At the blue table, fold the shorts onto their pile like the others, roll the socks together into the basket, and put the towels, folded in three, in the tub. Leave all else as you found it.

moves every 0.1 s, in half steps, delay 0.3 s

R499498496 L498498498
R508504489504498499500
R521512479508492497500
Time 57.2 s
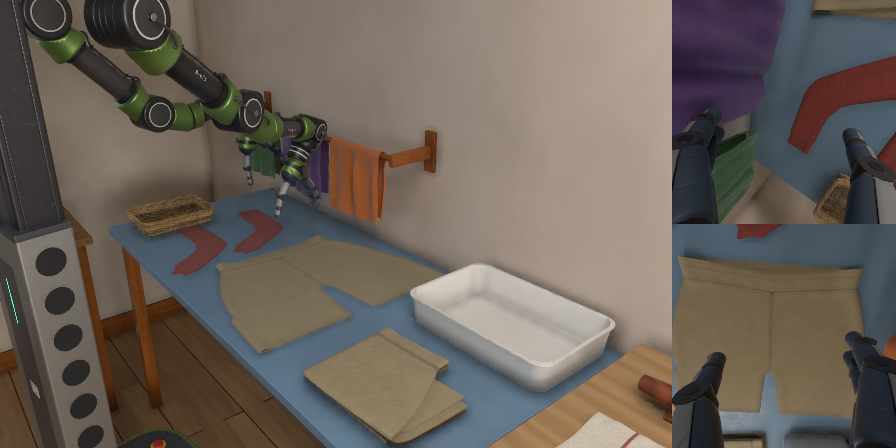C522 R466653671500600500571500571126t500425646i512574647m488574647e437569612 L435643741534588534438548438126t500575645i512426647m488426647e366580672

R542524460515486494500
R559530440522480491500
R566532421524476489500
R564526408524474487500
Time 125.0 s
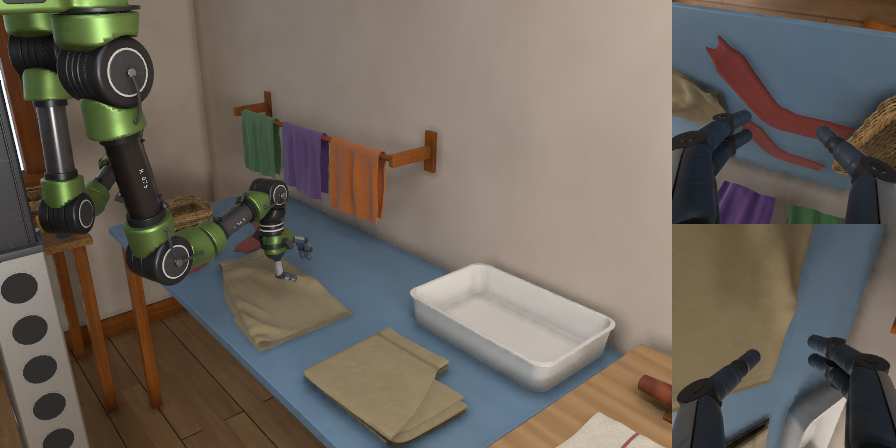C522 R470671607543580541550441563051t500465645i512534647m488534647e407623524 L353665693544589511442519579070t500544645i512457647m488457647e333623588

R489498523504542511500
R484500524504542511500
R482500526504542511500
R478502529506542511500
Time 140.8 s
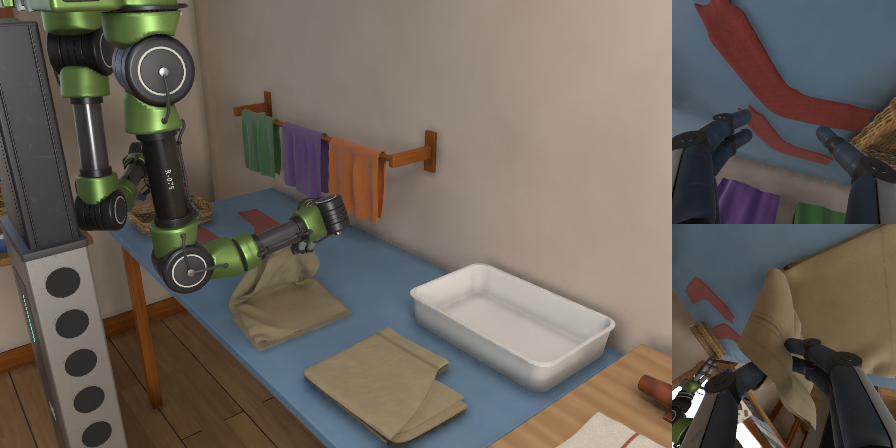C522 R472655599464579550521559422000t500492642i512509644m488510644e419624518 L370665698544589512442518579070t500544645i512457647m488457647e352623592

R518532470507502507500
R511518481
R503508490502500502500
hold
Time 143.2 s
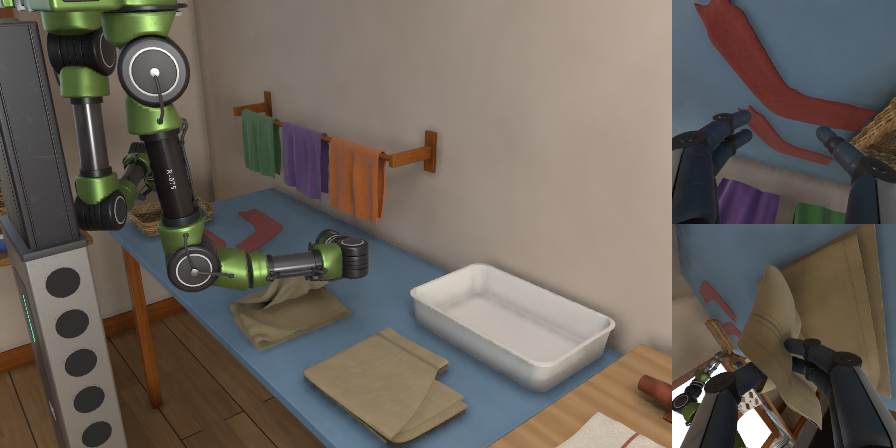C522 R480666589458570558516569429000t500492642i512509644m488509644e425624519 L370665698544589512442518579070t500544645i512457647m488457647e352623592

R528554462512494500500
R526556463510494499500m500484493
R523554467510494497500
R518550470508494497500
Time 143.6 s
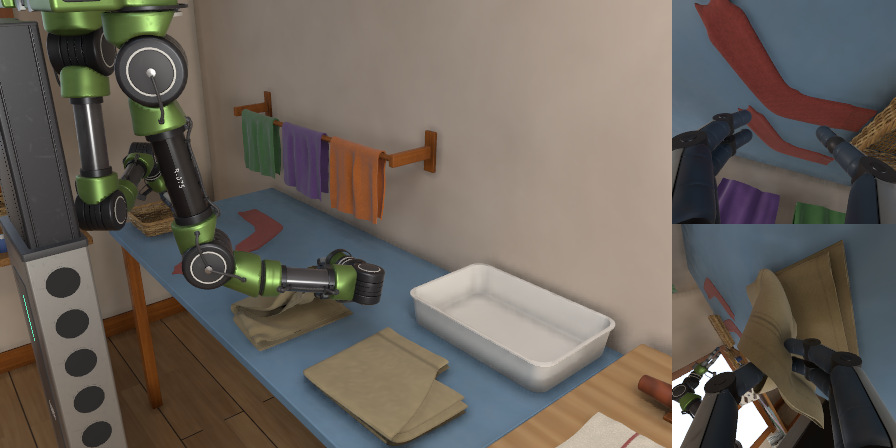C522 R485676582455564562517575436000t500492642i512509644m488509644e434623520 L370665698544589512442518579070t500544645i512457647m488457647e352623592

R513542478507494497500
R509532483504496499500
R505518491
hold
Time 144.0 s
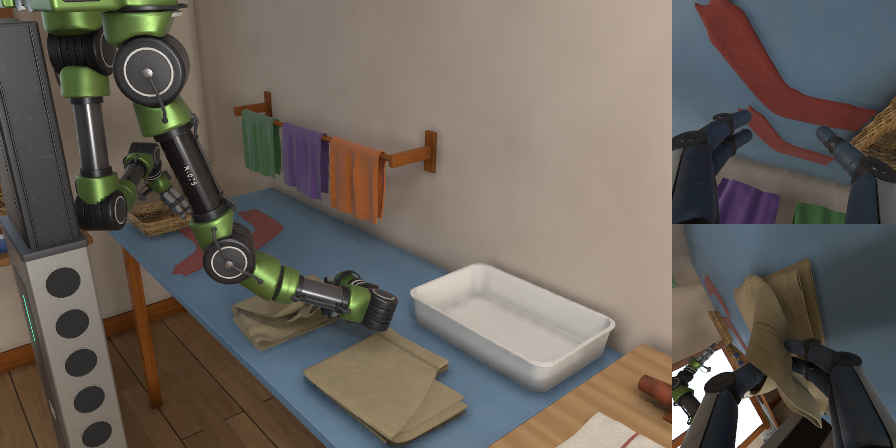C522 R489685577454561564520578441000t500492642i512509644m488509644e445620521 L370665698544589512442518579070t500544645i512457647m488457647e352623592

hold
hold
hold
hold
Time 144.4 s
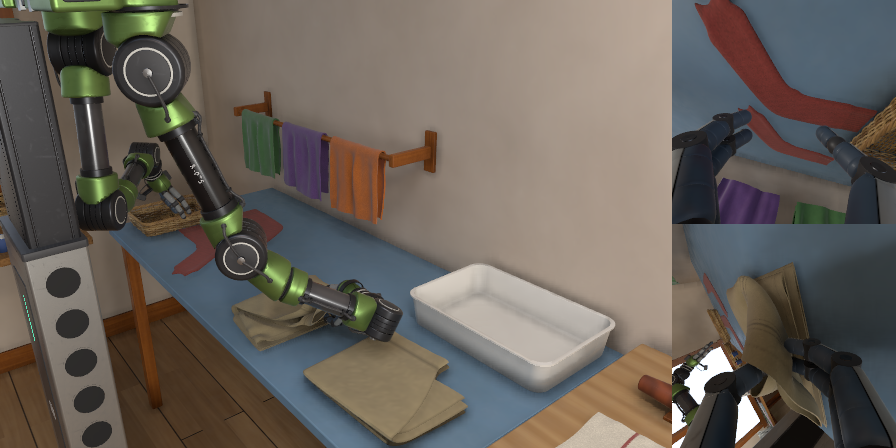C522 R490687576453560565520579442000t500492642i512509644m488509644e448619521 L370665698544589512442518579070t500544645i512457647m488457647e352623592

hold
R498500500
hold
hold
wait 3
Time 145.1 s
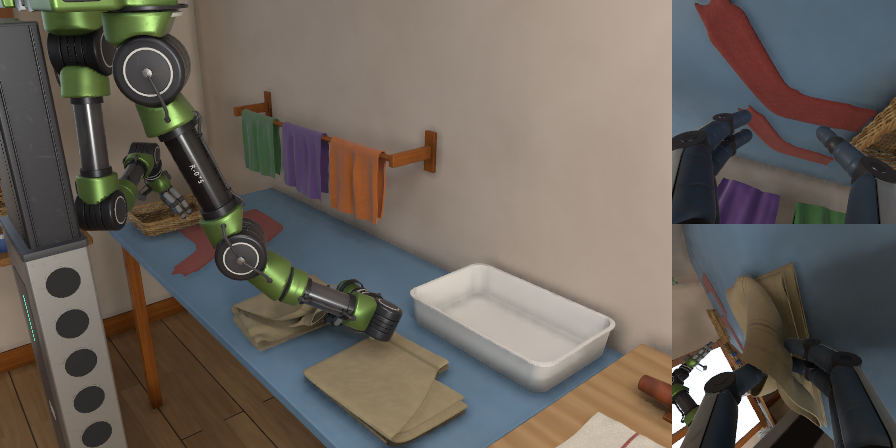C522 R489687576453560565521578442000t500492642i512509644m488509644e448619521 L370665698544589512442518579070t500544645i512457647m488457647e352623592

R500496498
R500494498t500513493i500491496m500490496
R501492496t500496500i500506501m500506501
R499492496t500480503i500519503m500519503
R501492496t500476504i500522503m500522503
R501492496t500478503i500519502m500521502
R501492496t500490501i500509501m500515500
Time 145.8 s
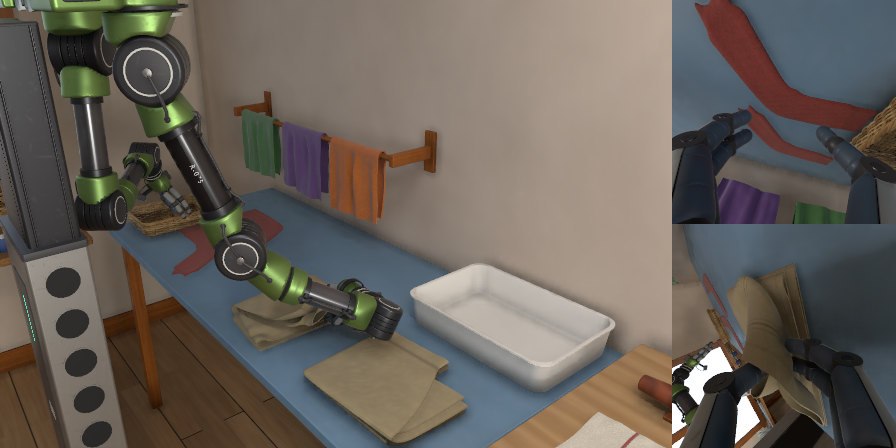C522 R490686576453560565521578442010t500487643i512514645m488514645e448619521 L370665698544589512442518579070t500544645i512457647m488457647e352623592

R501492496i500503500m500506500
Rt500501500m500498500
R501492494i500499500m500499500
R508490485496498497500t500506499i500495499m500496499
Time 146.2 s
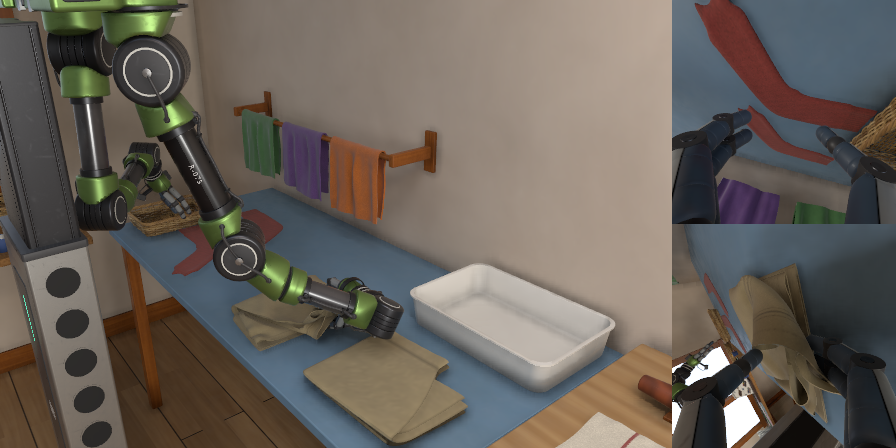C522 R490685575453560565521579442049t500467646i512531647m488536647e447619520 L370665698544589512442518579070t500544645i512457647m488457647e352623592

R518488472491498493500t500501500i500499500m500497500
R528484460486498488500t500499500
R531480452480500485500m500498500
R526476459478502483500
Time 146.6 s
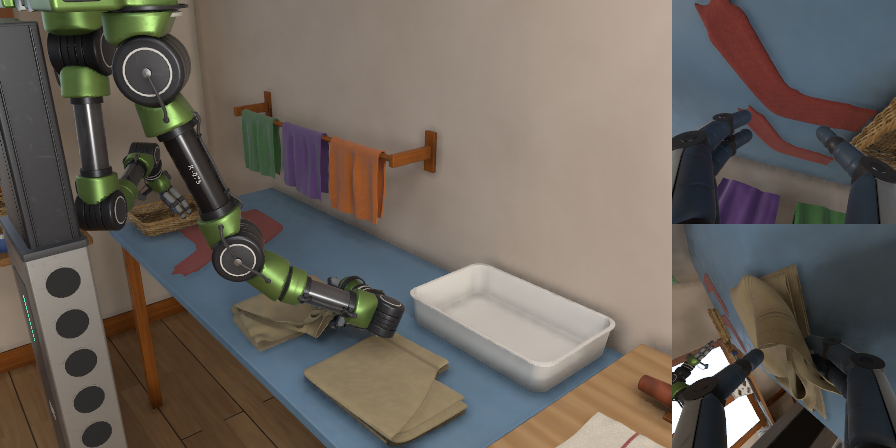C522 R492684573454562563522577440042t500471645i512529646m488532646e447619520 L370665698544589512442518579070t500544645i512457647m488457647e352623592

R518476472477504480500i500501500
R506476485477506476500
R501476492477508474500
R497476495477510474500
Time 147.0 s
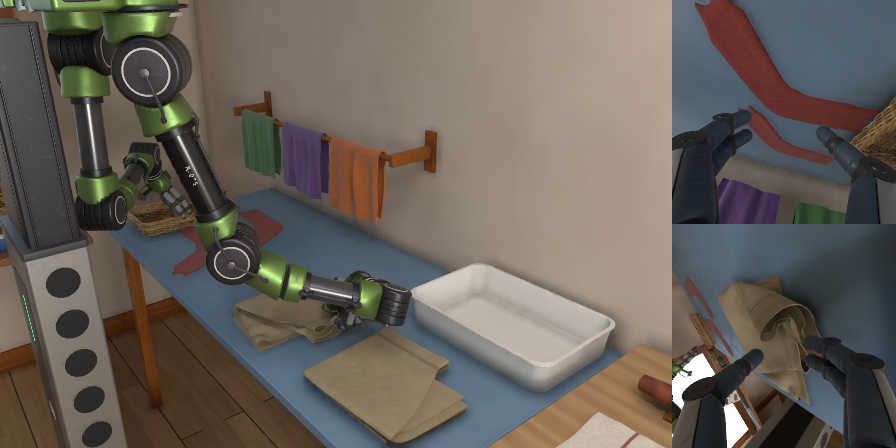C522 R497681566461574555529567431045t500468646i512530647m488531647e443621519 L370665698544589512442518579070t500544645i512457647m488457647e352623592

R496476497479512475500
R494476497479512475500
R494476497480512473500
R492476497479512475500
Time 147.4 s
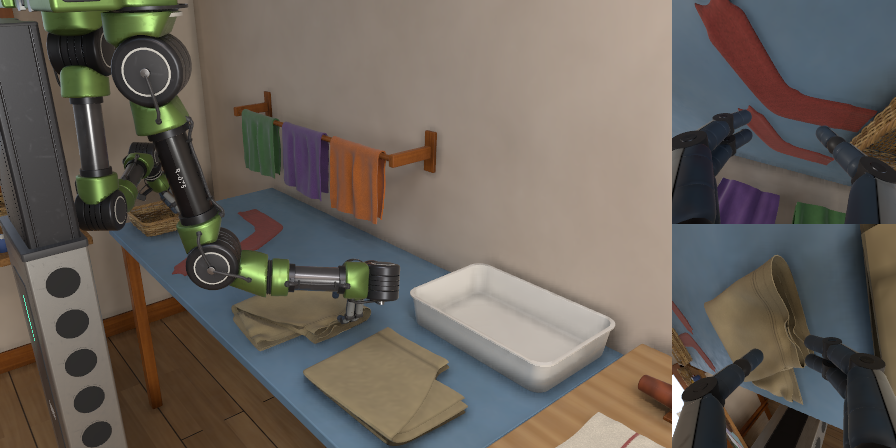C522 R497677565476586546534552421045t500468646i512530647m488530647e432623518 L370665698544589512442518579070t500544645i512457647m488457647e352623592

R492478497481510477500
R494482497486508482500
R496486497490506486500
hold
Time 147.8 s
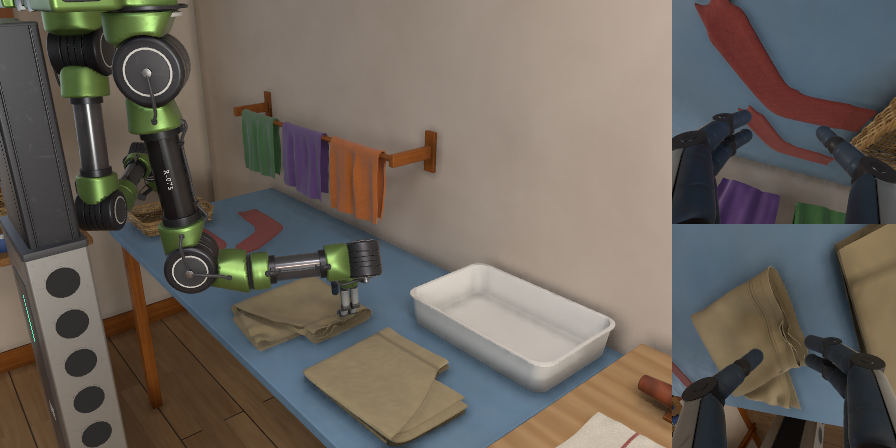C522 R497673564492593536534536413045t500468646i512530647m488530647e422624518 L370665698544589512442518579070t500544645i512457647m488457647e352623592

hold
hold
hold
hold
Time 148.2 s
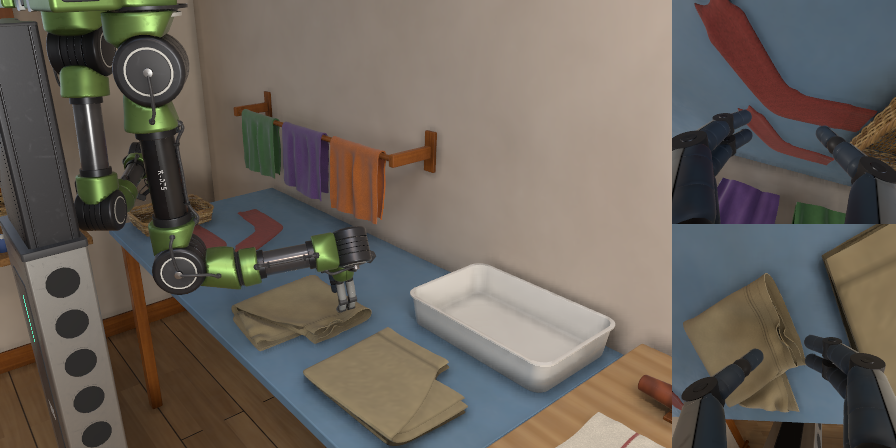C522 R497672564499595532534530411045t500468646i512530647m488530647e418624517 L370665698544589512442518579070t500544645i512457647m488457647e352623592

hold
R496500499
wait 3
R491502507496498499500t500496500i500504500m500504500 L516502488494502501500t500496500i500504500m500504500
R482506516492496501500t500495500i500506500m500506500 L538504475490506503500t500495500i500505500m500505500
R470512528488496502500t500495500i500505500m500505500 L567508459481508507500t500495500m500505500
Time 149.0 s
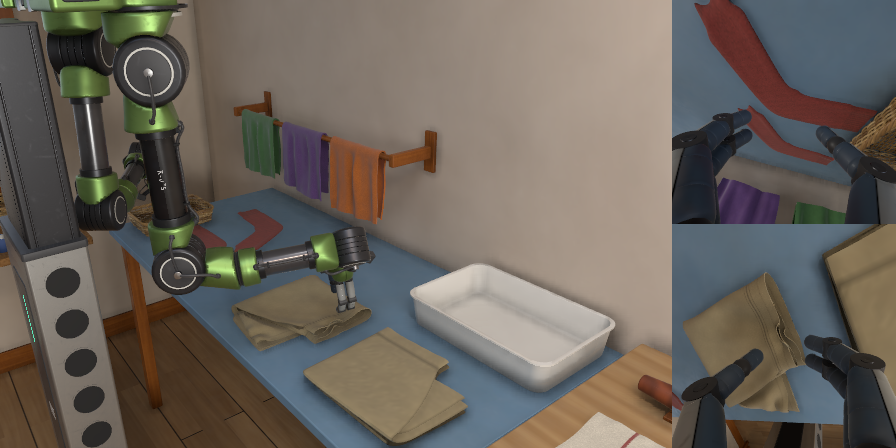C522 R497672564499595532534530411045t500468646i512530647m488530647e418624517 L370665698544589512442518579070t500544645i512457647m488457647e352623592

R460514537486494502500 L584508448477510509500t500495500i500505500m500504500
R456516540484494502500 L595510441472510512500t500493499i500505499m500505499
R454516542482492501500 L598508435472508514500t500498500i500503500m500502500
R450516539482492501500 L599508433473506516500t500493499i500505499m500505499
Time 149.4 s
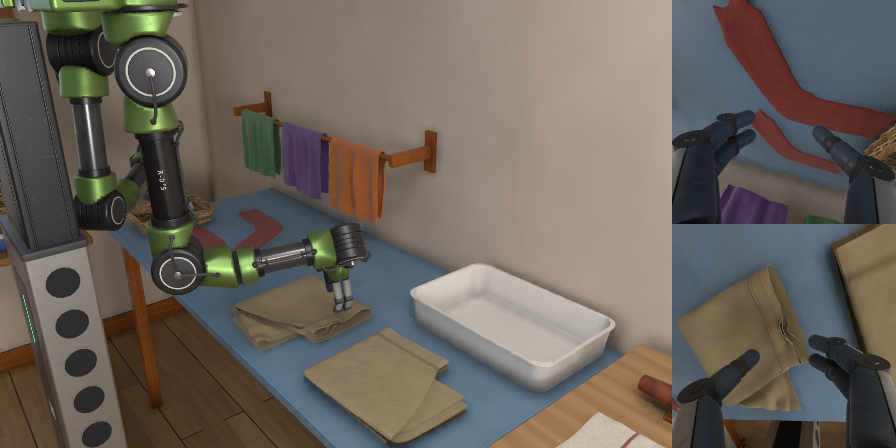C522 R492674568497597525536525410055t500463646i512535647m488535646e417624517 L379666692541591502444523580060t500539645i512461647m488462647e350623593

R448516539484492500500 L599506432477506517500t500502500i500500501m500499500
R446514537484494498500 L599504433481504517500i500499500
R446512537484494496500 L599502432483504518500m500498501
R444512534484492496500 L601500434487502518500i500499500
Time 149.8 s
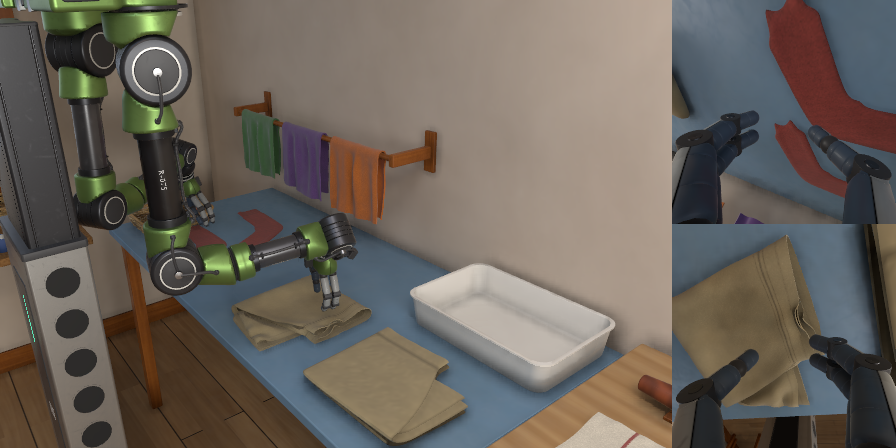C522 R484677575496599514540515410055t500463646i512536647m488536646e415624516 L396668681532594487445530578051t500534645i512466646m488466646e349624599

R443512534484492496500 L602500436489502517500
R443512532487492494500 L604498438494502513500
R443510530487492492500 L606498441499502510500
R441508528487492490500 L605496443501502506500
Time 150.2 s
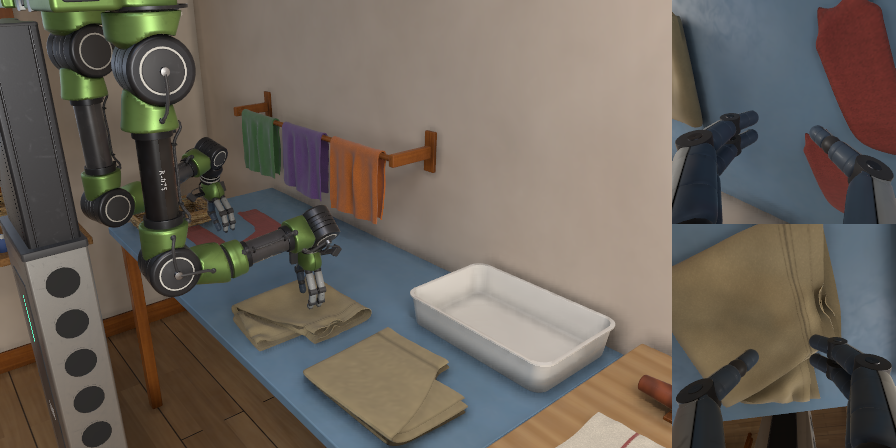C522 R475679581498600504544505410055t500463646i512536647m488536646e413624514 L413669669521596479442529576056t500537645i512464646m488464647e353624607

R439506528489492490500 L605496445501504504500
R438506525489492490500 L605498445502504500500
R438506523492492489500 L605500447502504498500
R436504523492492487500 L603506444500504498500
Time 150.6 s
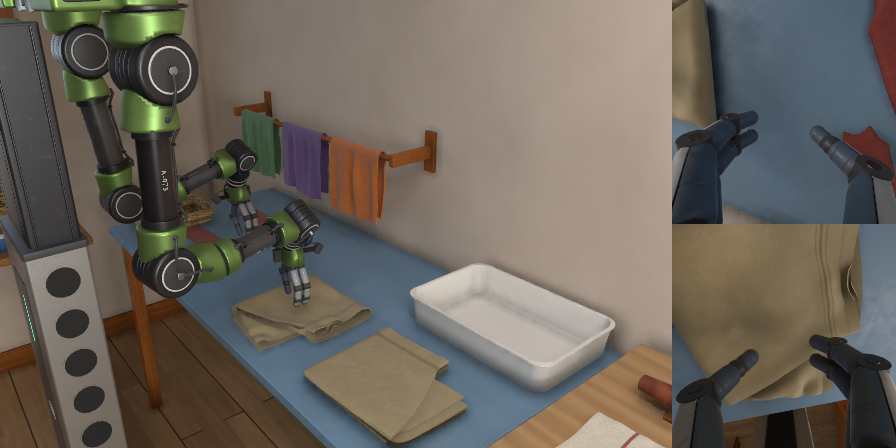C522 R465681587503600496548495413055t500463646i512536647m488536646e412624511 L432668660515597479442526577056t500537645i512464647m488464647e362624612

R436502523494492487500 L601512442500506500500
R436502521496492487500 L598522435498506502500
R437502519498492488500 L593528433497504506500
R435500517498490486500 L585534428495502509500
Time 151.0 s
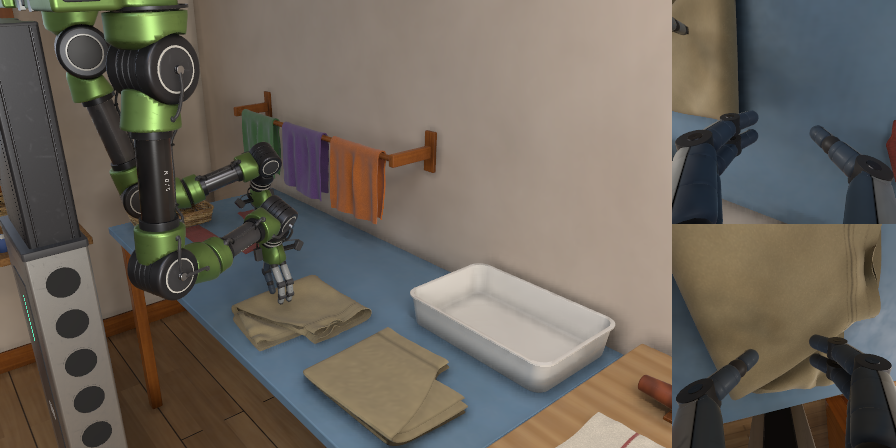C522 R455682591511599490552486416055t500463646i512536647m488536646e412623508 L450669650514597479444525579056t500537645i512464647m488464647e373621615

R435498517500490486500 L580538425494502513500
R437496515502490488500 L570538423492502515500
R444496512503492490500 L559534426492502515500
R454496508503494490500 L545526438494500513500
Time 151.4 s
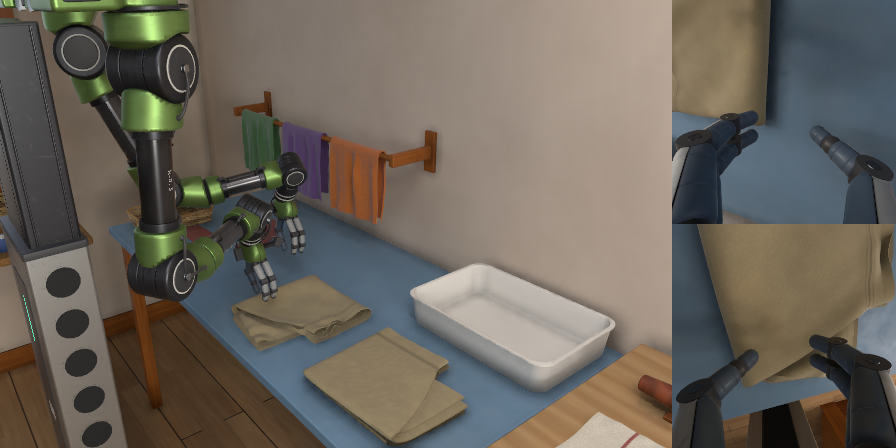C522 R444682594520597490555480419055t500463646i512536647m488536646e413623504 L466675638508597477444524580056t500537645i512464647m488464647e387617615

R465498505503494492500 L531518452495500509500
R477498503 L516508472497500506500
L506502487
hold
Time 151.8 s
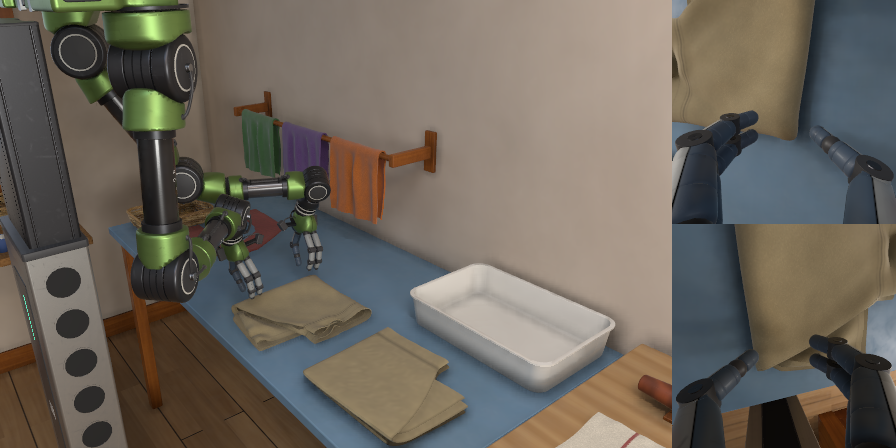C522 R436682596527596492557478421055t500463646i512536647m488536646e415623502 L475681627500596473443522579056t500537645i512464647m488464647e400611614

hold
hold
hold
hold
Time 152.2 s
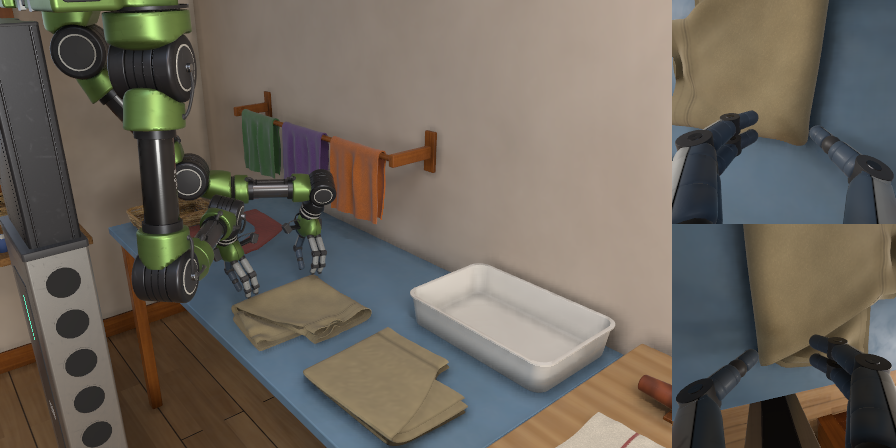C522 R435682596527596493558478421055t500463646i512536647m488536646e415623501 L476681625499596472443522579056t500537645i512464647m488464647e402610614

L498500502
hold
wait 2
R499504508 L497504508
R498510516 L496512514
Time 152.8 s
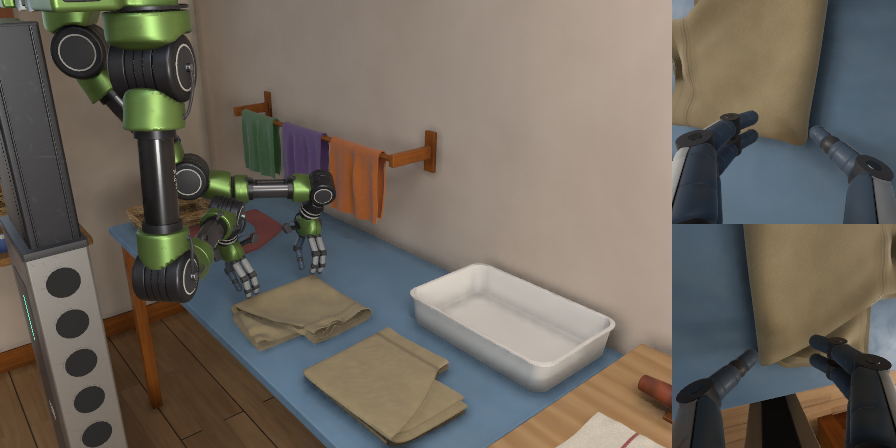C522 R435682596527596493558478421055t500463646i512536647m488536646e415623501 L476681625499596472443522579056t500537645i512464647m488464647e402610614

R497520522 L496524516
R497528520 L498530514
R498536512 L497536508
R499538506 L497538504
R498538502 L498540500
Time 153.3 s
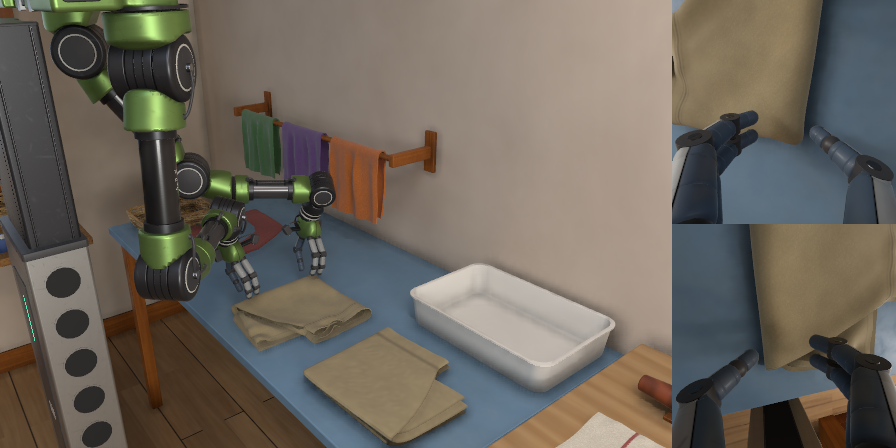C522 R435685599527596493558478421055t500463646i512536647m488536646e416623504 L475685628499596472443522579056t500537645i512464647m488464647e403609615

R498538500 L498536500
R498532498 L498530500
R498526498 L496524499
L498514500
